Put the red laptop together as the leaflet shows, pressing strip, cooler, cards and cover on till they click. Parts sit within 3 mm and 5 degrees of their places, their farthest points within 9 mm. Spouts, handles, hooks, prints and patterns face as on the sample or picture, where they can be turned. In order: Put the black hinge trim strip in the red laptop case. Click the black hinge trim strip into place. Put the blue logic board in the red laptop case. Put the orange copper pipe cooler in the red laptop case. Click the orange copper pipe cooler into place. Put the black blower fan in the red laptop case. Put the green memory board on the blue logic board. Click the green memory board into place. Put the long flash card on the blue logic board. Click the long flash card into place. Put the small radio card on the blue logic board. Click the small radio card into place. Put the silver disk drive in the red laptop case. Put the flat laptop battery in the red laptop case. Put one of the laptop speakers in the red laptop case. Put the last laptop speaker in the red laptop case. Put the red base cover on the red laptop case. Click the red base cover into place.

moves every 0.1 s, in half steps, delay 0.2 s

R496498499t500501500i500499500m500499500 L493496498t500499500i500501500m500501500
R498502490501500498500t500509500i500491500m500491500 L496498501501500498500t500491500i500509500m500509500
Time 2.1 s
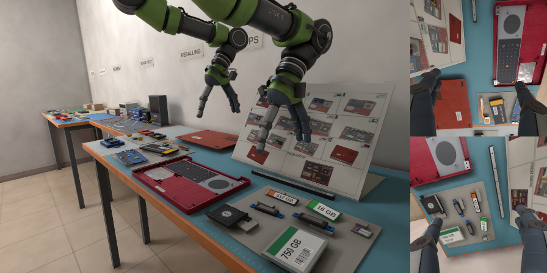C514 R541540377500600500585500553126t500425646i512574647m488574647e487453343 L507529442500600500415500447126t500575645i512426647m488426647e446440426

R503512479503500495500t500512500i500488500m500488500 L497500505504502493500t500488500i500512500m500512500
R502526456506500490500t500511500i500489500m500489500 L499502513509502486500t500489500i500511500m500511500
R494538434510500483500t500510499i500490499m500490499 L496504517513504478500t500489500i500511500m500511500
R474544412512500481500t500511500i500489500m500489500 L486508520520504471500t500496501i500503501m500503501
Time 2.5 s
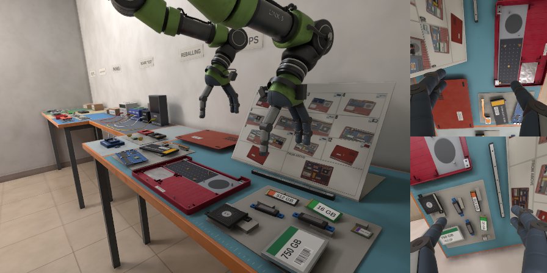C514 R542541375502600501585498553111t500435646i512563647m488563647e486455342 L508529443502600501415502448112t500565646i512436647m488436647e445441426

R450544397512500481500t500511500i500489500m500489500 L467510518523506466500t500484501i500512501m500512501
R428542392508500484500t500512500i500488500m500488500 L437514511524506465500t500499500i500501500m500501500
R414540393t500511500i500489500m500489500 L404514505523506468500t500487500i500510500m500510500
R415536405502498493500t500511500i500489500m500489500 L380516496521506474500t500503499i500497499m500497499
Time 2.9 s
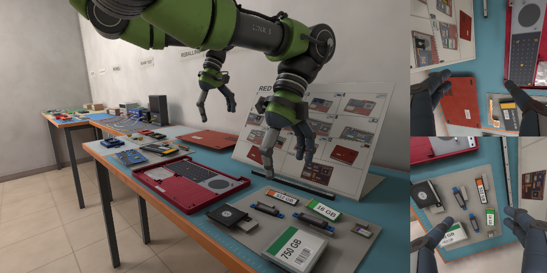C514 R538549360512599507584486552086t500448646i512551647m488551647e473468330 L506531446519598512415522452090t500553647i512446648m488446648e431457422

R422530418t500511500i500488500m500488500 L370516488516506482500t500491499i500506500m500506500
R437524435500500500500t500512500i500488500m500488500 L369518485512504489500t500507499i500496499m500496499
R451518452t500512500i500488500m500488500 L368518481507504494500
R470510468t500512500i500488500m500488500 L367518479506502499500
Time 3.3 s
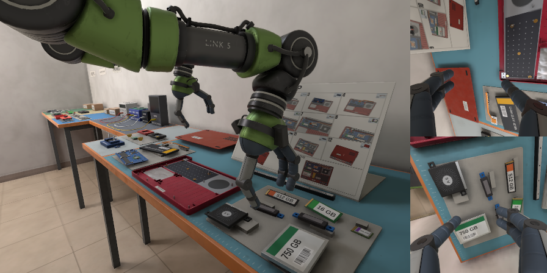C514 R523555343515598510583482553055t500463646i512535647m488535647e450478316 L484534446534591522418540459082t500549646i512449647m488449647e398477411

Rt500513500i500487500m500487500 L367518477504502501500
Rt500506499i500496499m500496499 L367518477503502505500
Rt500516494i500488496m500488496 L369518476502502508500
Rt500504499i500497499m500497499 L369520476502502510500
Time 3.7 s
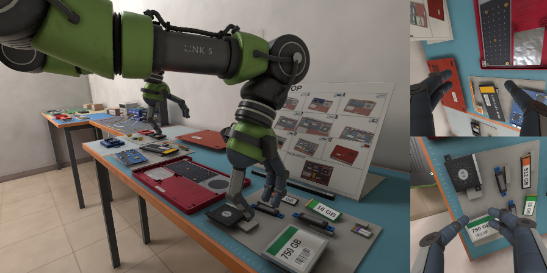C514 R519557339515598509583482552030t500476646i512523647m488523647e446479314 L464537442535591524418542461094t500556646i512445647m488445647e381480406

Rt500512496i500490498m500490498 L369520476500502510500
Rt500495503i500502502m500502502 L370520474499502513500
Rt500504499i500496499m500496499 L370520474497502515500
Rt500493503i500504502m500504502 L370522474498500517500
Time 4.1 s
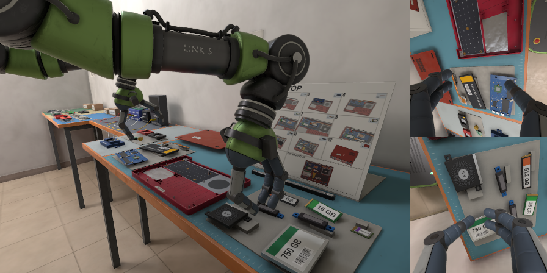C514 R519557339515598509584483552012t500487643i512515645m488515645e446479314 L442541439530592524415538462094t500556646i512445647m488445647e363480398

L370524474496500517500
Rt500495502 L379522476496500517500
L392520479496502517500
L414516484497502515500
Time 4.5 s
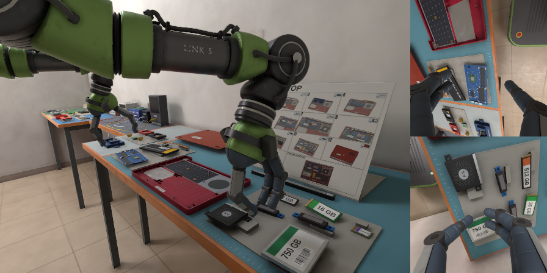C514 R519557339515598509584483552021t500480645i512519647m488519647e447479314 L417545434521595522412528462094t500556646i512445647m488445647e346476388

L435512487497500511500
L459508491
hold
L491500498500500502500
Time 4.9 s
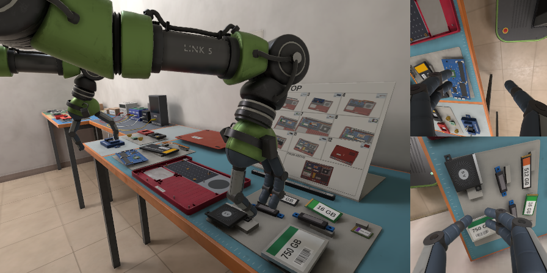C514 R519557339515598509584483552022t500480646i512519647m488519647e447479314 L404548431514597520410521462094t500556646i512445647m488445647e341473383

hold
hold
hold
hold
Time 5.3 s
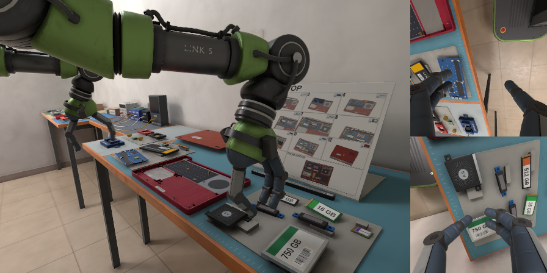C514 R519557339515598509584483552022t500480646i512519647m488519647e447479314 L403548431513597520410520462094t500556646i512445647m488445647e340473382

hold
R496498499
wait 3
B501500501
B508501504
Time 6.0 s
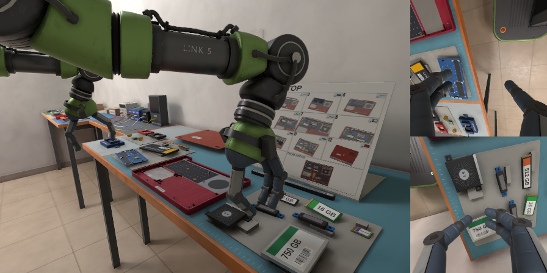C514 R519557339515598509584483552022t500480646i512519647m488519647e446479314 L404548431513597520410520462094t500556646i512445647m488445647e340473382

B520504511
L500500502 B534507518
B544509524
B551510527
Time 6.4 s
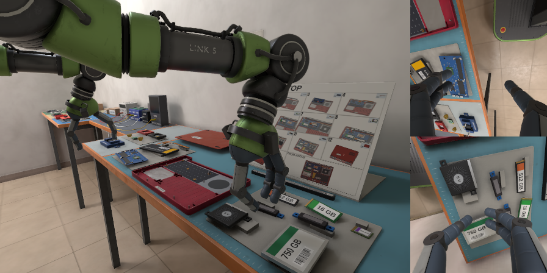C514 R522556345515598510582482554022t500480646i512519647m488519647e449479317 L405547434513597521411520460094t500556646i512445647m488445647e343473384

B553511528
B551510528
B545509525
B536507520
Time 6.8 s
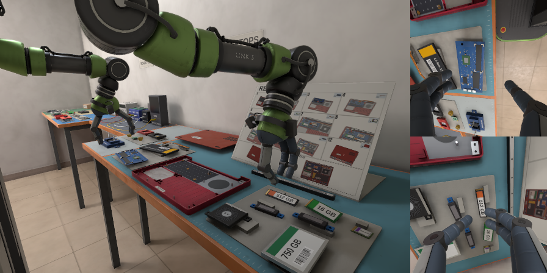C514 R539557373514599510578483560022t500480646i512519647m488519647e467479337 L415548453511597521414519453094t500556646i512445647m488445647e355473395

B525505514
B512502507
hold
hold
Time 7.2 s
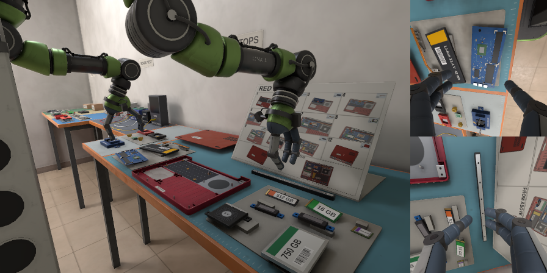C514 R547557391513599511574483565022t500480646i512519647m488519647e478479353 L419548464510597521417520448094t500556646i512445647m488445647e363472404

hold
R502500500
hold
hold
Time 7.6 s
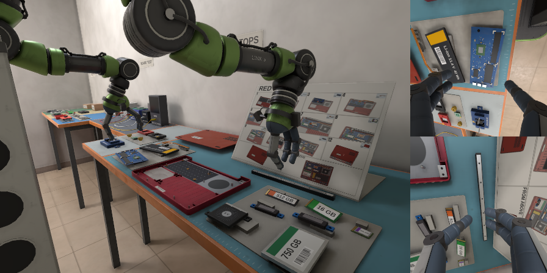C514 R546556390513598512574482565022t500480646i512519647m488519647e479479354 L418547462510597522417520448094t500556646i512445647m488445647e364472405

hold
hold
hold
hold
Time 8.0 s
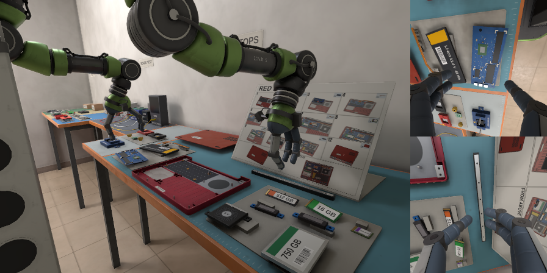C514 R547557391513599511574483565022t500480646i512519647m488519647e480479354 L419548464510597521417520448094t500556646i512445647m488445647e364473405

hold
hold
R505506505495500505500
R511512512490500511500
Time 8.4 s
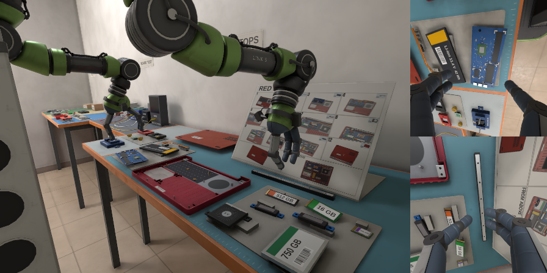C514 R547557390513598511574483565022t500480646i512519647m488519647e479479354 L419548463510597522417520448094t500556646i512445647m488445647e364473405

R516524517487500515500
R517536519486500518500
R513552513
R506560507
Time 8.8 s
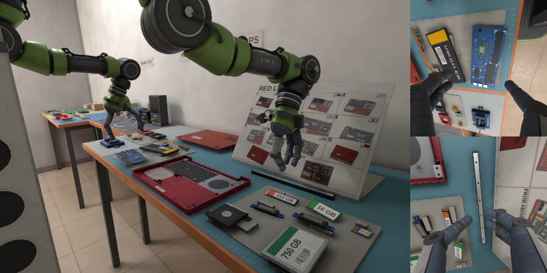C514 R549560392507600506575491565022t500480646i512519647m488519647e485478358 L419548463510597522417520448094t500556646i512445647m488445647e364473405

R500554500499500502500
R498538499
R497524497
R498514499
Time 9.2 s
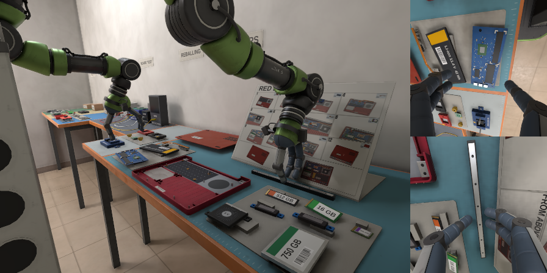C514 R550570393502600502575497566022t500480646i512519647m488519647e496473365 L419548463510597522417520448094t500556646i512445647m488445647e364473405

hold
hold
R500502500
hold
hold
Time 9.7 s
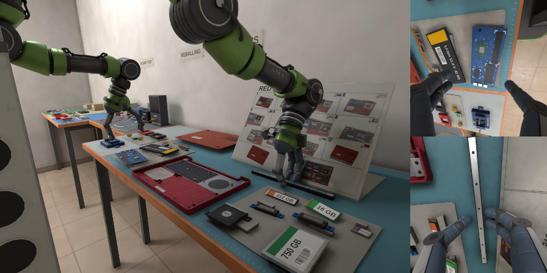C514 R550572393502600502575497566022t500480646i512519647m488519647e498472365 L419548463510597522417520448094t500556646i512445647m488445647e364473405

hold
R498502499t500505500i500494500m500494500
hold
Rt500505500i500494500m500494500
Rt500506500i500494500m500494500
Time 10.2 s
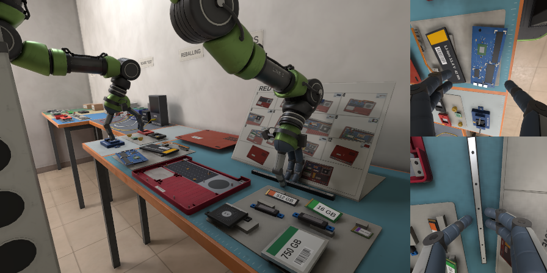C514 R550572393502600502575497566021t500480646i512518647m488518647e498472366 L419548463510597522417520448094t500556646i512445647m488445647e364473405

Rt500506500i500494500m500494500
Rt500507499i500494499m500494499
Rt500505499i500494499m500494499
Rt500505498i500498499m500498499
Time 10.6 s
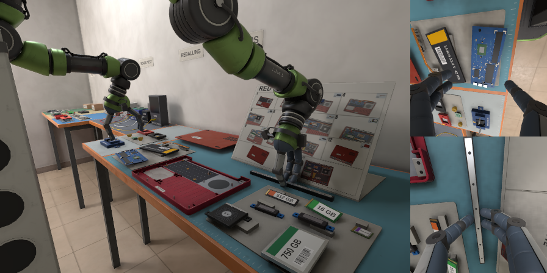C514 R550571393502600502576497566010t500483647i512510647m488510647e498472365 L419548463510597522417520448094t500556646i512445647m488445647e364473405

Rt500509496i500496498m500496498
Rt500513495i500493497m500493497
hold
Ri500492497m500492497
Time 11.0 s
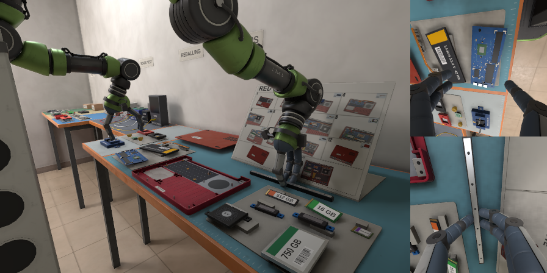C514 R550572393502600502575497566008t500483646i512509647m488509647e498472365 L419548463510597522417520448094t500556646i512445647m488445647e364473405

R500502500
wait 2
R500494500 L498510500496500501500
R500484500501500498500 L498524500492500502500
R498474500 L499544502484500504500
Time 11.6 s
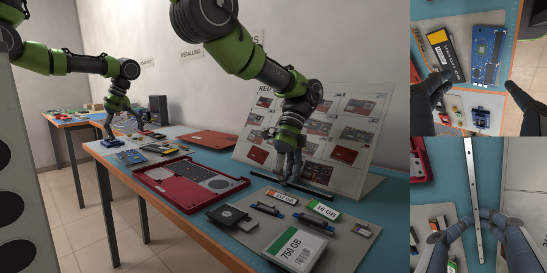C514 R550572393502600502575497566007t500484646i512509647m488509647e498472366 L419548463510597521417520448094t500556646i512445647m488445647e364473405

R492466502503500497500 L499558502481500505500
R475464514503500497500 L499566504479500507500
R454468530503500497500 L501566504479500507500
R431474548 L501554504481500507500
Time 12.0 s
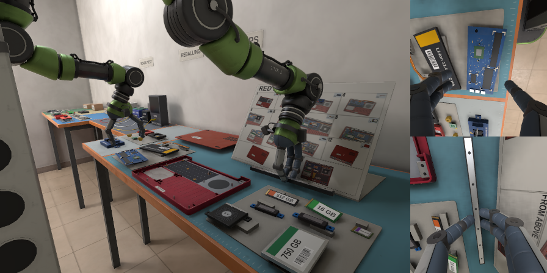C514 R550568394503600503575495565007t500485645i512509647m488509647e495474364 L419555464507599513416513447094t500556646i512445647m488445647e369475407

R412484562501500498500 L500540502487500505500
R401492567501500498500 L498522500493500504500
R395496569 L498510500
R395498567
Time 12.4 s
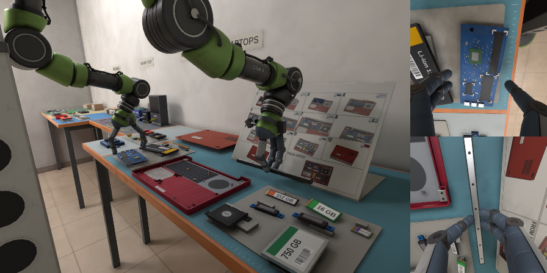C514 R536564404505600504575493565007t500485645i512509647m488509647e483477361 L419565464503600502416504446094t500556646i512445647m488445647e377478413

R395500567502502501500
R392502565501502504500
R394506565498502507500
R405512556494500510500
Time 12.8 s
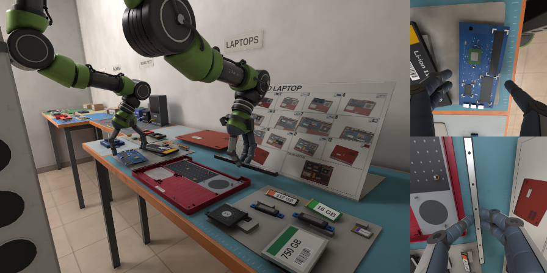C514 R518564415506600505576493565007t500485645i512509647m488509647e477479361 L419565464503600502416504446094t500556646i512445647m488445647e377478413

R417516547492500510500
R439516535494500510500
R455514525496500507500
R475508514
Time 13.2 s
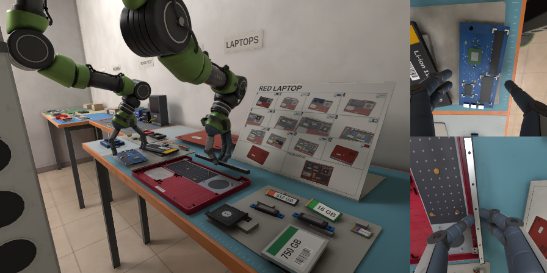C514 R505566423502600501576498565007t500485645i512509647m488509647e476478364 L419565464503600502416503446094t500556646i512445647m488445647e378478413

hold
hold
hold
R500506498500500502500
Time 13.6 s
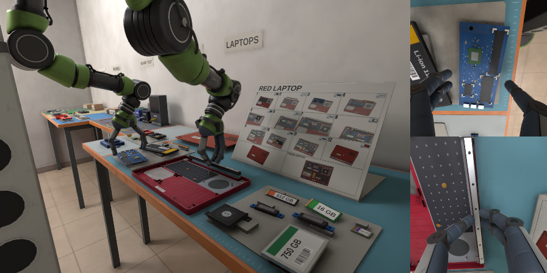C514 R500567426499600499576501565007t500485645i512509647m488509647e477477368 L419565464503600502416504446094t500556646i512445647m488445647e377478413

R500512498500502502500
R500514498
R500510500
R500508500
R500506498
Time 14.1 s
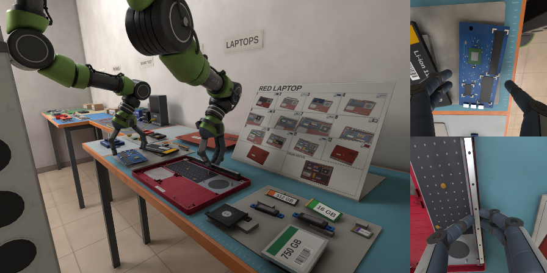C514 R500569426498600500577502564007t500485645i512509647m488509647e477477369 L419565464503600502416503446094t500556646i512445647m488445647e377478413

hold
R500502498
hold
hold
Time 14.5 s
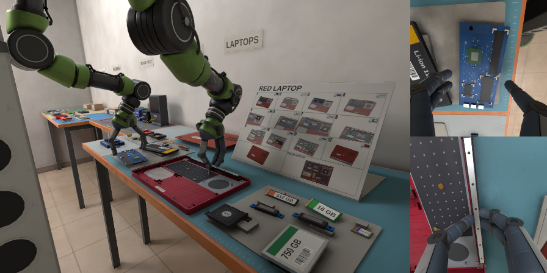C514 R500570426498600500577502564007t500485646i512509647m488509647e478477369 L419565464503600502416504446094t500556646i512445647m488445647e377478413

hold
Rt500505498i500496498m500495498
Rt500501500i500499500m500499500
Rt500499500i500502500m500502500
Rt500498500i500503500m500503500
Rt500497500i500504500m500504500
Rt500495500i500508500m500508500
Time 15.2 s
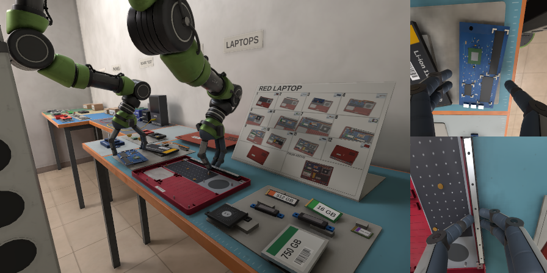C514 R500570426498600500577502564010t500483646i512510647m488510647e478477370 L419565464503600502416504446094t500556646i512445647m488445647e377478413

Rt500497500
Rt500500499
Ri500502500m500502500
hold
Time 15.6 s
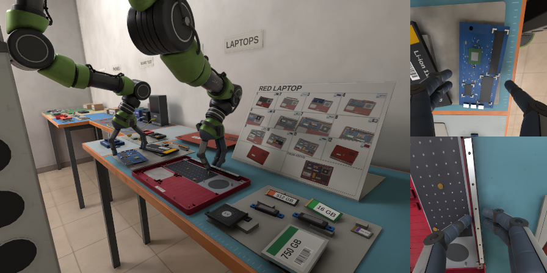C514 R500570426498600500577502564021t500479646i512517647m488517647e478477370 L419565464503600502416504446094t500556646i512445647m488445647e377478413

R500498498t500501500
R500494498
R500486498
R500478498
R489480490505500495500
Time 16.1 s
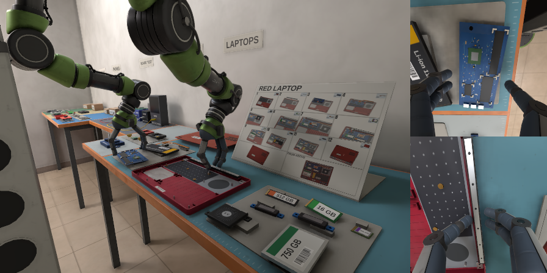C514 R500570426498600500577502564020t500481645i512518647m488518647e477477369 L419565464503600502416504446094t500556646i512445647m488445647e377478413

R472490476513500485500
R466498469514500480500
R473498476511500485500
hold
